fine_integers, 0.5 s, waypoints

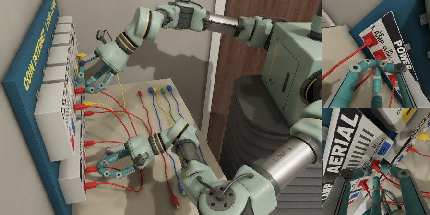R 676 58 1125, 73 19 -66, -63 -17 -75, 24, tips 0 -20 146, 18 10 147, -17 10 147. L 623 210 945, 92 24 -31, 30 8 95, 1, tips 0 8 145, 8 -3 147, -8 -3 147. Base. Camera 450 703 1504, 1 -81 -58, -100 -2 0
67628,5831,112508,-18930,14531,-6698,2393,0,-1959,14627,1770,969,14666,-1746,1002,14675,62305,20994,94480,12795,16544,11980,65,0,806,14505,810,-313,14680,-784,-252,14700,0,0,0

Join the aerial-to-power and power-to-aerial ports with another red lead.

67589,5783,112531,-18933,14533,-6695,2375,0,-1955,14631,1753,972,14670,-1767,973,14682,63757,21594,94864,12778,16539,11998,0,0,120,14135,-655,374,13814,656,391,13837,-14,-6,0
